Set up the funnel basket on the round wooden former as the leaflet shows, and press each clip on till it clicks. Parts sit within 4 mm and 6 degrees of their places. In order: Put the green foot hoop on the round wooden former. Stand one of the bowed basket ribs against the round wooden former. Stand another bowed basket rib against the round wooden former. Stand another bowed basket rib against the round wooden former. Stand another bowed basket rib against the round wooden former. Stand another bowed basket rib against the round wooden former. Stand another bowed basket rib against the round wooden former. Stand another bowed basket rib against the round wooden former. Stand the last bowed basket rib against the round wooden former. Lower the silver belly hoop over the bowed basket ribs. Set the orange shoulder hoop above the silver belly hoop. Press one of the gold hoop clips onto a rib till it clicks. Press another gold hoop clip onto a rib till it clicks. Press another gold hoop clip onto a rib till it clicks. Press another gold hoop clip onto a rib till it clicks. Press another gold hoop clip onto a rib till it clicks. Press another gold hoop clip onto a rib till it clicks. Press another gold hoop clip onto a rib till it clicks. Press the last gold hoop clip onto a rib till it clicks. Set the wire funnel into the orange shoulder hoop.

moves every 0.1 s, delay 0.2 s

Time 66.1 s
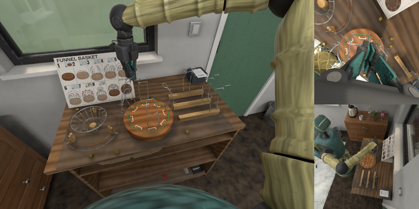C545 R470593389500600500567500574001e581511350 E491544

R500514499e501507504
R500515499e500508505
R500513500e500506504
R500507500
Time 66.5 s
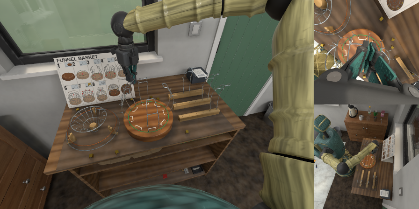C545 R470598389500600500567500574001e581512351 E491544

hold
hold
R500500500500500500510
R499500500500500500508
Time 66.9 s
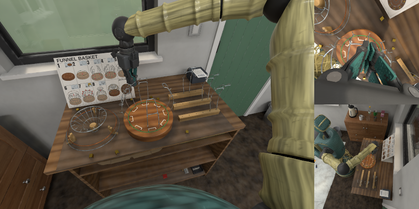C545 R470601389500600500567500574001e581514352 E491544

hold
hold
R500495500
R500486500
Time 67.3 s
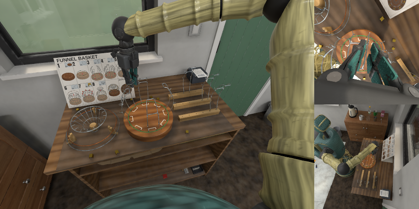C545 R469601389500600500567500574014e581514352 E491544

R501476500
R501469500500501500500e504491493
R508473503500503500503
R518484508500505500500
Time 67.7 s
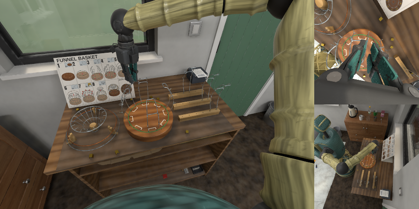C545 R470594389500600501567500574014e581511350 E491544

R530495514499508499500e522500494
R541500519499510499500e529504493
R548501522500512500500e534505491
R551501523500513500500e535506490
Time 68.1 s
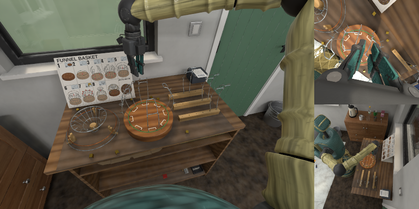C545 R479588394500600500574500567017e587510348 E491544

R551500523500514499500e532506490
R550501523499514499500e530506490
R550502523499513499500e528506490
R551502523500513499500e527507490
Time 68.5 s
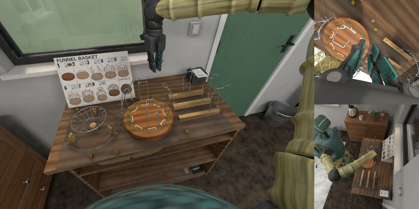C545 R501588404500600500586500551017e602512343 E491544

R551501523500513499500e526508489
R550500523500513499500e524508490
R550501523500513499500e522507490
R550501523500514499500e520507491
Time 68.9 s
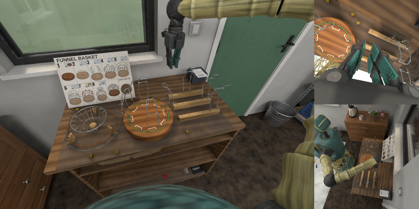C545 R524589413500600498594500533017e614515339 E491544

R548501522499513499500e518508492
R545501521500512499500e515507494
R538501517500510499500e512506495
R527500512500507500500
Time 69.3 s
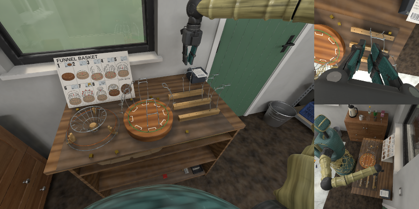C545 R545589423500600497599500514017e623519335 E491544

R515500507500504499500
R505500503500502499500
hold
hold
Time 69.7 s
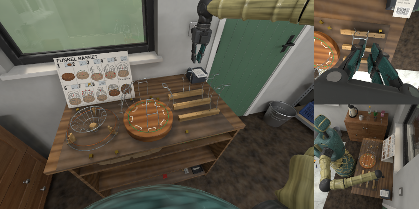C545 R556590428500600497600500505017e627521333 E491544

hold
hold
hold
R499499499
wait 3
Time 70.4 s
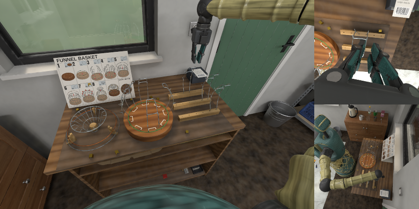C545 R556590428501600497600500505017e627521333 E491544

R498507500
R498515500
R498522500
R499524499501500500500e503509503
R500521499e503509503
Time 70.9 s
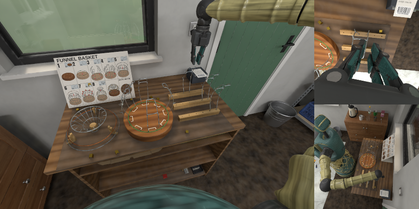C545 R555593428501600497600499505017e627522334 E491544

R500516499500500500483e502507503
R499508499
hold
hold
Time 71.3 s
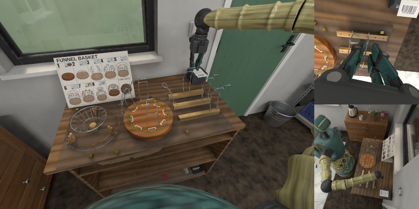C545 R555602428501600497600499505017e628525335 E491544

R499498500
R499491500
R499481500
R498470500
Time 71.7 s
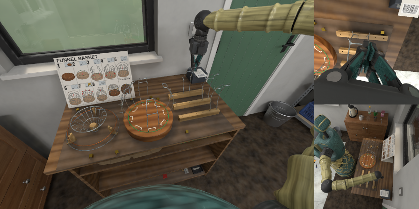C545 R555603428501600497600499505001e628525335 E491544

R496464499501498500500e496489496
R488470497500493500500e494492499
R480481495500488500500e491494503
R468491491500481499500e487495507
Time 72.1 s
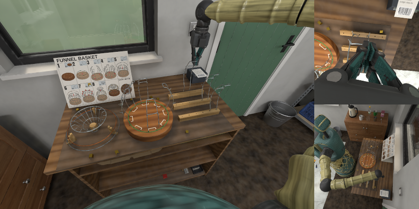C545 R554591428501600498600499506001e627521334 E491544

R458497485501474500500e485496509
R456500477501470500500e489497506
R458499469500469500500e493498504
R461499463500469501500e496499502
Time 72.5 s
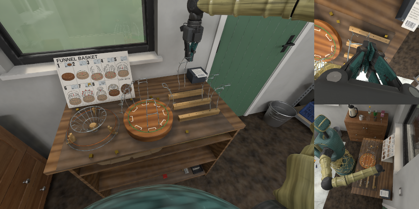C545 R542586424502600499594499533001e622519336 E491544

R463500461500469501500e497499501
R464500460500469501500e496499502
R464499460499469501500e494499504
R464499460499468501500e491499505
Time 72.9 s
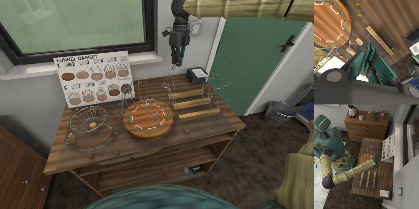C545 R525586409502600500569498572001e619518337 E491544

R463500461500468501500e489499506
R463500460500469501500e487499507
R464500460499469500500e485499509
R464500460499469500500e483499510
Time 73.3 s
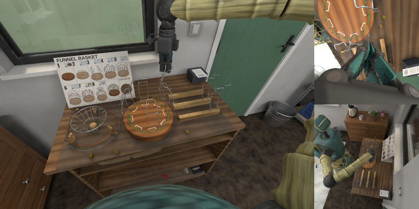C545 R509586393501600501528499596001e616517339 E491544

R463500461499469501500e481499510
R464500461499469501500e479499510
R464500460499469501500e477499511
R464500461499469501500e475499512
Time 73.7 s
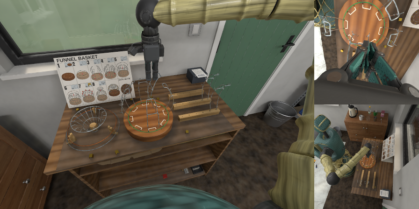C545 R493586376501600501482499598001e608516343 E491544

R466500463500471500500e473500512
R472502469500476500500
R479505477499482501500
R487509486499489501500
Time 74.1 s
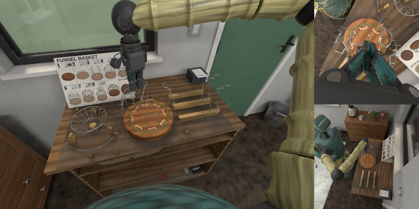C545 R478586359501600501440499580001e597515347 E491544

R494513493499495500500
R498509498499498500500
hold
hold
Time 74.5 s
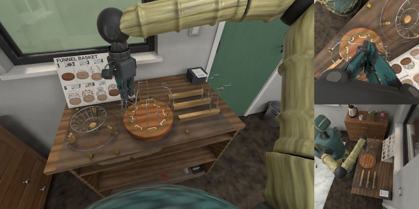C545 R472590352500600500426500568001e591516350 E491544

hold
hold
hold
hold
hold
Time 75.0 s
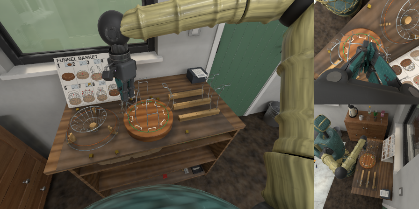C545 R472591352500600500426500567001e591516351 E491544

R500500500
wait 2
R499503499
R498507498500501499500
R498509499e497504504
R499509500
R500511500
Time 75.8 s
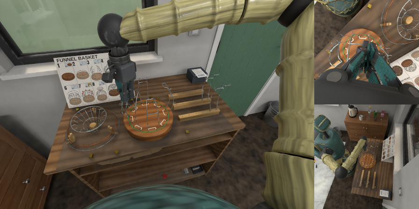C545 R471593352501600500426501568001e590516351 E491544

R500514500
R500515500
R500513499
R500508499
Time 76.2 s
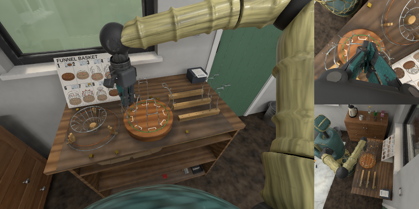C545 R471598352501600500427501568001e590519353 E491544

hold
hold
R500500500500500500510
R500500500500500500508e501504502
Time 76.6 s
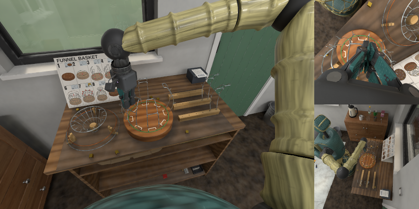C545 R471601352501600500426501568001e589520353 E491544

hold
hold
R499495500
R499487500
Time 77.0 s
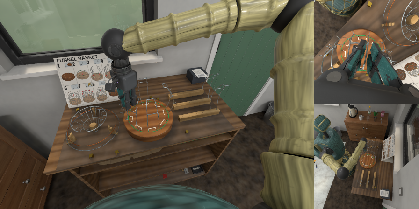C545 R471601352501600500426501568014e589521354 E491544

R500478500
R501471500e505490492
R507473501500498500503e510494493
R515483505500497500500e518499493
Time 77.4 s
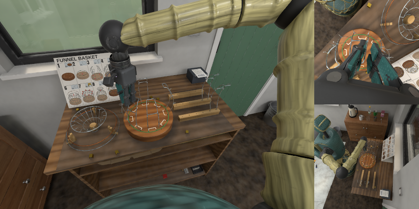C545 R471594352501600500426501568014e590518352 E491544

R527492509500495500500e528506493
R538498512500492500500e538513492
R546500514500491500500e545517489
R549502515499491500500e547519486
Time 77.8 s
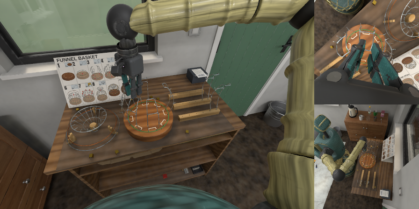C545 R480587355500600500422500563017e598518349 E491544

R550501516500490500500e547520484
R550501515500490500500e545520482
R550501515500490499500e543520480
R550501516500490499500e540520479
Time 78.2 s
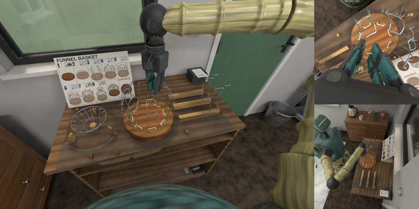C545 R501588361499600500414500551017e618526343 E491544

R549501516500490499500e539520478
R549501516500490500500e537520477
R550502515500490499500e535521476
R550501516500491499500e532520476
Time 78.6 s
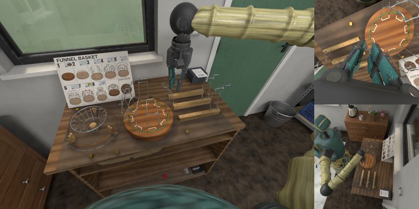C545 R523588368499600499407500538017e636535333 E491544

R550501516500491499500e529520476
R550501516500490499500e527519476
R550502515500490499500e525519476
R550501516500490500500
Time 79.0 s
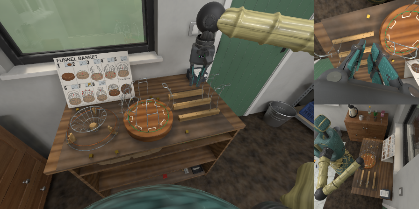C545 R545589374499600499403500524017e651544322 E491544

R549501516500490499500
R549500516500490499500
R547500515500491499500
R545501514500491499500e513516484
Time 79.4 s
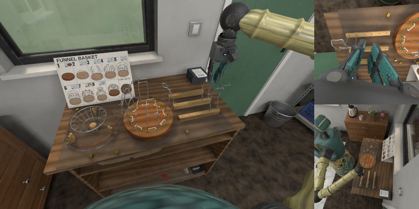C545 R567590381499600498400500509017e661552312 E491544

R537501512500492499500e510514488
R526501509500495499500e506508492
R514499505500497499500e503501495
hold
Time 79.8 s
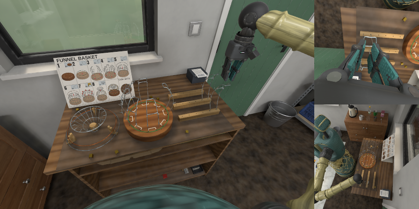C545 R585590387500600497400499497017e667558304 E491544

hold
hold
hold
R499506499
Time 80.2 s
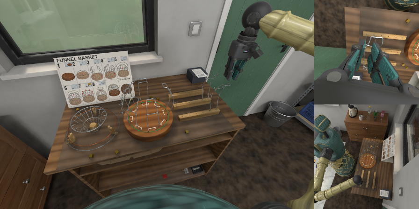C545 R587590387500600497400500495017e668559303 E491544

R498514498501501499500
R498521498
R498523499
R499521500
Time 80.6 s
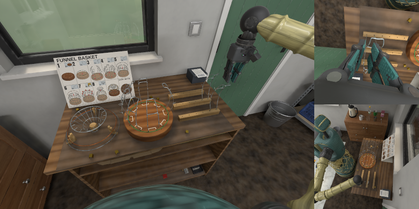C545 R587594387501600498400501496017e668559302 E491544

R499516500500500500483
R499508499
R499502499
hold
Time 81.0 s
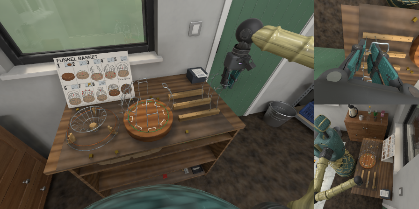C545 R587603387501600498400501496009e669562302 E491544

R499498500
R499490500
R499480500
R498469499500501500500
R495464499500503500500e495491506
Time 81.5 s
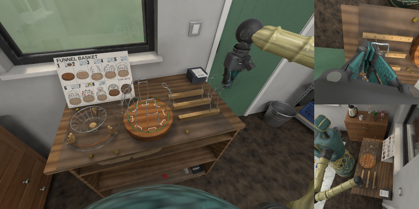C545 R587601387501600498400501496001e669561302 E491544

R489470496500508500500
R481482493500515500500
R471491488500524500500
R464497485500530500500
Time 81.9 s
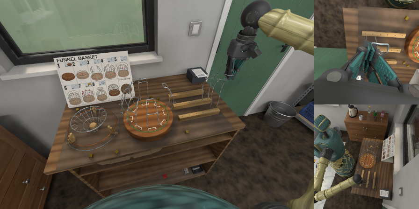C545 R585588386501600498400501502001e667557304 E491544

R461499483499532500500
R461500483499533501500e489489513
R461500483500534501500e489489513
R461500484500534500500e488487514
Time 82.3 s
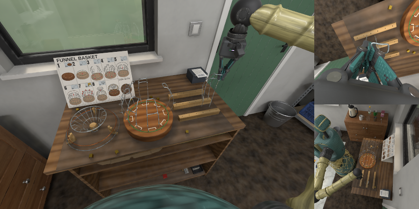C545 R571586380501600498409501542001e663552308 E491544

R461499484500533500500
R460500483500533500500
R461499483500534501500
R461500483500534501500e481482515
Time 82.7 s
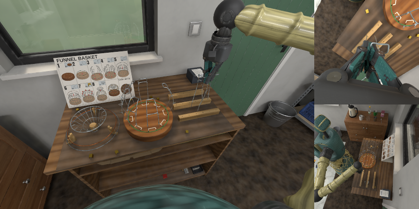C545 R554586373500600499441501580001e657546314 E491544

R461499483500533501500e479481516
R461500484500533500500e476478516
R461500484500534500500e474476515
R460500483499534500500e473476515
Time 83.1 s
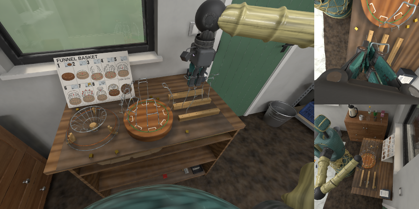C545 R537586366500600500487500599001e649537321 E491544

R461499483499533501500e471475514
R462500484500532501500e470474512
R467501486500529500500e472477510
R473503489500523500500e477482508
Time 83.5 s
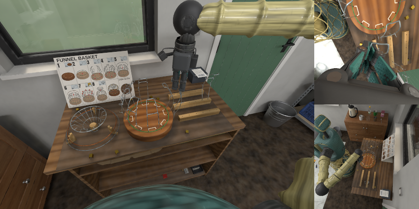C545 R521586359500600500536500593001e637526328 E491544

R484509493500515501500e486492506
R493513497500507501500
R498509499
R499503500500501500500
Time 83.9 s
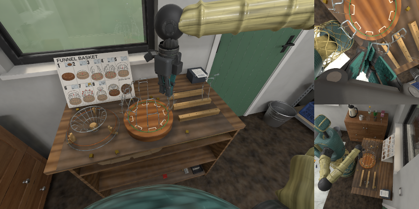C545 R509589355501600501566499575001e627518332 E491544

hold
hold
R500502499499499500500
R501506498498499500500
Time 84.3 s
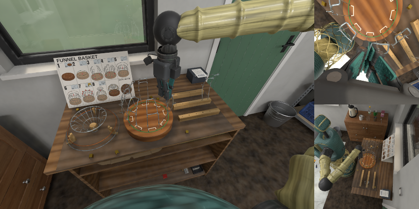C545 R509591354500600501568499574001e626518332 E491544

R500508498
R500508499
R500511500
R500514500
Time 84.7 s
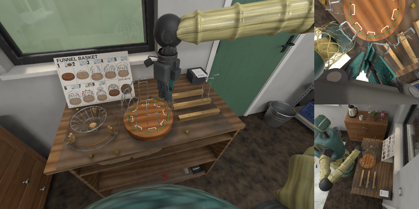C545 R509593354500600499567501574001e626519333 E491544

R499515500e499507505
R499513499e500508505
R500508499
R500502500
